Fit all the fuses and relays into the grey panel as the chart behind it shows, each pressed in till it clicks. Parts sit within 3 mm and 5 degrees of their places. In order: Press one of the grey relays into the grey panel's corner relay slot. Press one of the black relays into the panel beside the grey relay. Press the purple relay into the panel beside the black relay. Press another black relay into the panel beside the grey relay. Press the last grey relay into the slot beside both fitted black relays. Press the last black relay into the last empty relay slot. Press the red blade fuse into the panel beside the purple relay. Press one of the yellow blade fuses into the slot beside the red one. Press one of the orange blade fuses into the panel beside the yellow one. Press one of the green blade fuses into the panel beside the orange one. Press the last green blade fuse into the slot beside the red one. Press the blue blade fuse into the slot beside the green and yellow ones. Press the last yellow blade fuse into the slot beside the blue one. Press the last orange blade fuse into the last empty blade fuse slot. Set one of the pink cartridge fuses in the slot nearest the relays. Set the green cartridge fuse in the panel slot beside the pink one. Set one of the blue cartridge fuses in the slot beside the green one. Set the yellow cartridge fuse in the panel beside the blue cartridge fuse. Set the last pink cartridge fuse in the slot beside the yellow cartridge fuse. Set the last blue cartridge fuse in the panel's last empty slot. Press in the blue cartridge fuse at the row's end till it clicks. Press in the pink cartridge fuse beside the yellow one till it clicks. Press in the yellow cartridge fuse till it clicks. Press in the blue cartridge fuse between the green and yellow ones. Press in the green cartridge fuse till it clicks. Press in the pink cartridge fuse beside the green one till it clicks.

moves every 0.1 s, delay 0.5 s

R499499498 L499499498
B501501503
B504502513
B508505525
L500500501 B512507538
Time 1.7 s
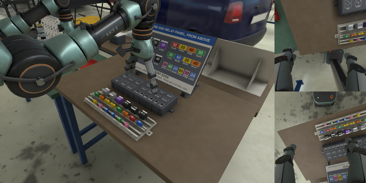C537 R506583376500600500445500583126t500425646i512574647m488574647e448543324 L421592460500600500555500416126t500575645i512426647m488426647e359559416

B516510549
L499500502 B519512559
B521514567
B523515574
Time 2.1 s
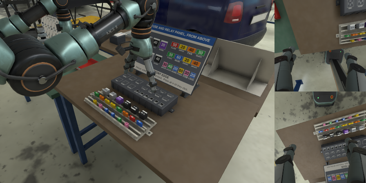C537 R504582382500600500442500581126t500425646i512574647m488574647e448543329 L417592463500600500558500419126t500575645i512426647m488426647e356559418

B524516576
B525517579
B524516578
B523515574
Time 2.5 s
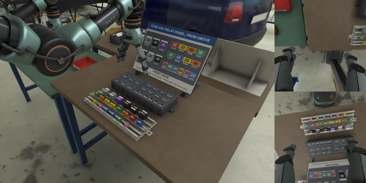C537 R494583414500600500429500570126t500425646i512574647m488574647e448543351 L395592479500600500571500429126t500575645i512426647m488426647e342559424

B521514569
B520513564
B517511554
B513509543
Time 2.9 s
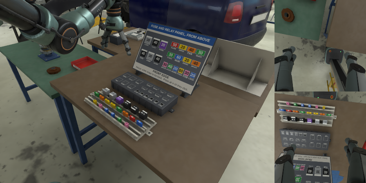C537 R475583448500600500416500555126t500425646i512574647m488574647e443543374 L364592492500600500584500445126t500575645i512426647m488426647e327559427

B509506530
B506503518
hold
hold
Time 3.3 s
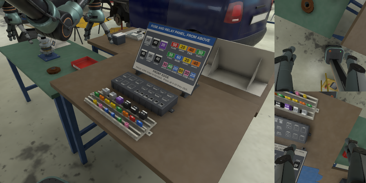C537 R448583480500600500407500536126t500425646i512574647m488574647e431544404 L330592499500600500593500464126t500575645i512426647m488426647e305559427

R502499498
hold
hold
R503505496500506500500t500502500i500498500m500498500
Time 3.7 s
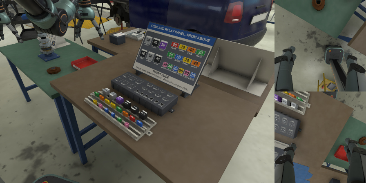C537 R438583487500600500405500530126t500425646i512574647m488574647e427544411 L320592499500600500595500470126t500575645i512426647m488426647e300559426

R507511491500513501500t500511500i500489500m500489500
R510514487500517501500t500512500i500488500m500488500
R512514487501518500500t500510499i500489499m500489499 L502498497
R511515486501519500500t500507499i500490499m500490499
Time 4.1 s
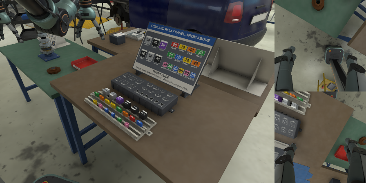C537 R439583487500600500405500530126t500425646i512574647m488574647e427543411 L321592499500600500595500470126t500575645i512426647m488426647e300559426

R510514486500518501500t500506500i500489500m500489500
R509514486500518501500t500506500i500488500m500488500
R510515486500519500500t500506500i500487500m500487500
R509515485500519500500t500508500i500488500m500488500
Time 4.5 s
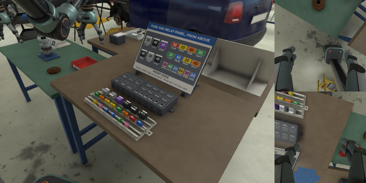C537 R443588483499600500414499550107t500437646i512561647m488561647e428548407 L321592499500600500595500470126t500575645i512426647m488426647e300559426

R510514485501518500500t500508500i500488500m500488500
R509513484501518500500t500509500i500488500m500488500
R509513483500518500500t500509500i500488500m500488500
R509514483500518500500t500509500i500495500m500495500
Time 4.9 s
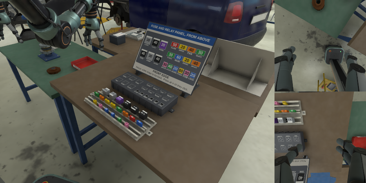C537 R446595478499600501431499572085t500445646i512547647m488547647e430553401 L321592499500600500595500470126t500575645i512426647m488426647e300559426

R509514483500518500500t500509500i500495500m500495500
R508513483500518500500t500512500i500496500m500496500
R509513483500518500500t500508500i500499500m500499500
R509513482501518500500t500508499i500492499m500492499
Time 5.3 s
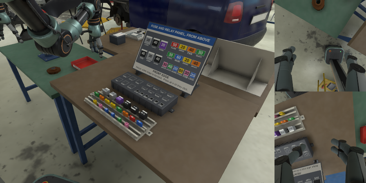C537 R450601472499600501452498588061t500455646i512533647m488533647e431558395 L321592499500600500595500470126t500575645i512426647m488426647e300559426

R508513482501518500500t500503500i500499500m500499500
R508513481500519500500t500509498i500494499m500494499
R508513480500519500500t500502500i500502500m500502500
R508512480501518500500
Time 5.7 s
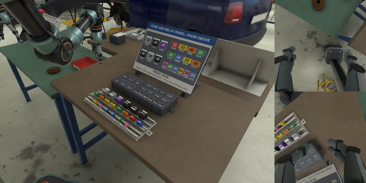C537 R454607465499600502478498597044t500467646i512528647m488528647e433563388 L321592499500600500595500470126t500575645i512426647m488426647e300559426

R507512481501518500500
R507512480500518500500
R507513480500518499500
R507513480501518499500
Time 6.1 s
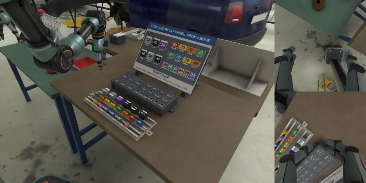C537 R457612458500600502502498600034t500473645i512524646m488524646e434566382 L321592499500600500595500470126t500575645i512426647m488426647e300559426

R506512479501518500500
R506512479501518500500
R506514479501518500500
R505516479500518500500
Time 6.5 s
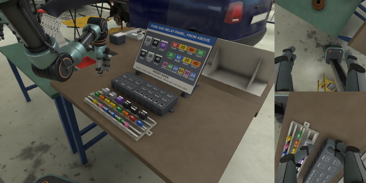C537 R460619449501600503531497595037t500472645i512527646m488527646e436570372 L321592499500600500595500470126t500575645i512426647m488426647e300559426

R505516481501516499500
R503512487501511499500
R502507493500505500500
R501503498
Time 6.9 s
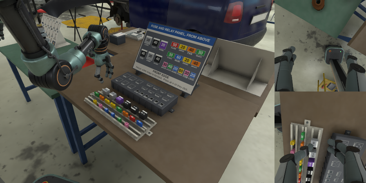C537 R462624441503600504555495583037t500472645i512527646m488527646e437572363 L321592499500600500595500470126t500575645i512426647m488426647e300559426

hold
hold
hold
hold
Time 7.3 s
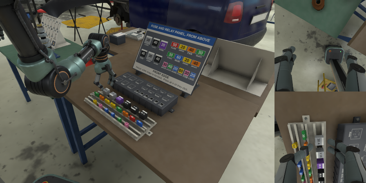C537 R464630435504600504569495573037t500472645i512527646m488527646e437573357 L321592499500600500595500470126t500575645i512426647m488426647e300559426

hold
R500499498
R500499498
R500499498
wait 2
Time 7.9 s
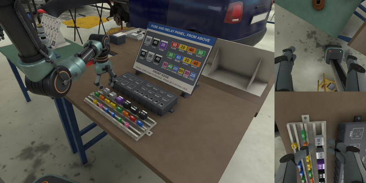C537 R464630435504600503568495573037t500472645i512527646m488527646e438572357 L321592499500600500595500470126t500575645i512426647m488426647e300559426

R499502500
R498504501
R498503501501500500500
R499503501
R499507500
R500511499
R500511499
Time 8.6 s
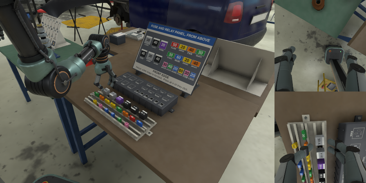C537 R463631435504600503568495573037t500472645i512527646m488527646e437573357 L321592499500600500595500470126t500575645i512426647m488426647e300559426

R500508499
hold
hold
R500499499
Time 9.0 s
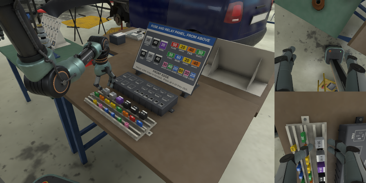C537 R463634436504600504568494573037t500472645i512527646m488527646e437573358 L321592499500600500595500470126t500575645i512426647m488426647e300559426

hold
Rt500503500i500497500m500497500
Rt500504500i500496500m500496500
Rt500504500
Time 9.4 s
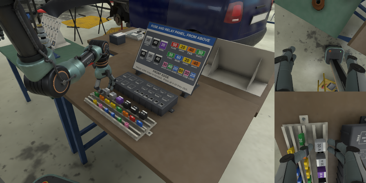C537 R463637436504600504568494573037t500472645i512527646m488527646e437573358 L321592499500600500595500470126t500575645i512426647m488426647e300559426

Rt500504500i500496500m500496500
Rt500504500i500496500m500496500
Rt500504500i500496500m500496500
Rt500499500i500496500m500496500
Rt500506498i500496499m500496499
Rt500519492i500487495m500487495
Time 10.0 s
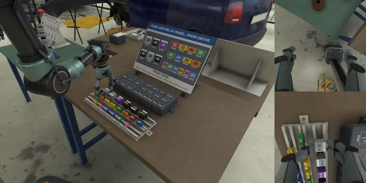C537 R463637436504600504568494573030t500476645i512523646m488523646e437573358 L321592499500600500595500470126t500575645i512426647m488426647e300559426

Rt500530485i500479491m500479491
R500498499t500531484i500477490m500477490
R500491499t500531484i500476490m500476490
R502483500
R507474508
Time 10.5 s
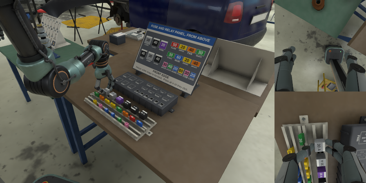C537 R463637436504600504568494573024t500478645i512520646m488520646e437573358 L321592499500600500595500470126t500575645i512426647m488426647e300559426

R514469518
R522474529
R527484536
R530492539
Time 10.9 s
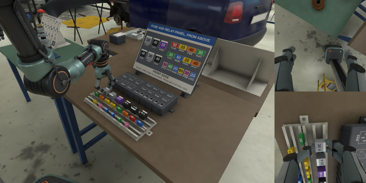C537 R463634436504600504568494573022t500481644i512519646m488519646e437573358 L321592499500600500595500470126t500575645i512426647m488426647e300559426

R530496539
R529497539500501500500
R528498536
R523499530
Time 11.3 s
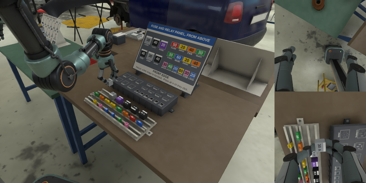C537 R470624445504600504568494573022t500481644i512519646m488519646e444569369 L321592499500600500595500470126t500575645i512426647m488426647e300559426

R517501523
R510502513
R505503505
hold
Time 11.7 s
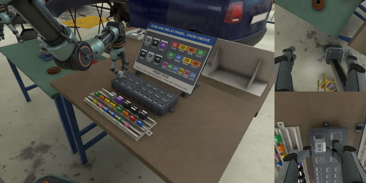C537 R483623462503600503569495572021t500481644i512519646m488519646e453559388 L321592499500600500595500470126t500575645i512426647m488426647e300559426

hold
hold
hold
R498500498
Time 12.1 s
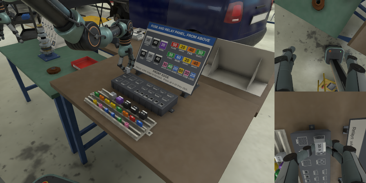C537 R489624471503600503569495572021t500481644i512519646m488519646e457551396 L321592499500600500595500470126t500575645i512426647m488426647e300559426

R497501498500499499500
R498501498
R499501498
R499502498
